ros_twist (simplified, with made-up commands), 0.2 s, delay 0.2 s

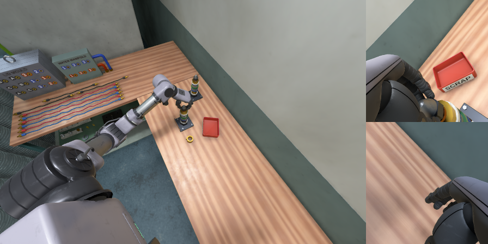R 291 -413 102, 0 0 -100, 100 0 0, 96, tips 15 -12 123, 26 105 124, 5 106 125, -16 106 122, -40 102 103. L 512 378 207, 2 -1 -100, -78 62 -2, 25, tips 15 -26 124, 22 -66 125, 5 -67 125, -11 -40 63, -27 -38 56. Base. Head 48 62. Camera 203 47 879, 31 34 -89, 74 -67 0

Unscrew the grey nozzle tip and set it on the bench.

right_twist: {linear: {x: 0.000, y: 0.000, z: 0.000}, angular: {x: 0.00, y: 0.00, z: 0.00}}
right_gripper: {position: 0.096}
right_thumb: {thumb_x: 0.000, thumb_y: 0.000, thumb_z: 0.000}
right_index: {index_x: 0.000, index_y: 0.000, index_z: 0.000}
right_middle: {middle_x: 0.000, middle_y: 0.000, middle_z: 0.000}
right_ring: {ring_x: 0.000, ring_y: 0.000, ring_z: 0.000}
right_little: {little_x: 0.000, little_y: 0.000, little_z: 0.000}
left_twist: {linear: {x: 0.003, y: -0.003, z: 0.006}, angular: {x: 0.00, y: 0.00, z: 0.66}}
left_gripper: {position: 0.010}
left_thumb: {thumb_x: 0.000, thumb_y: 0.000, thumb_z: 0.000}
left_index: {index_x: 0.000, index_y: 0.007, index_z: -0.004}
left_middle: {middle_x: 0.000, middle_y: 0.000, middle_z: 0.000}
left_ring: {ring_x: 0.000, ring_y: 0.000, ring_z: -0.007}
left_little: {little_x: 0.000, little_y: -0.002, little_z: -0.005}
cmd_vel: {linear: {x: 0.000, y: 0.000}, angular: {z: 0.00}}
head: {pan: 0.00, tilt: 0.00}
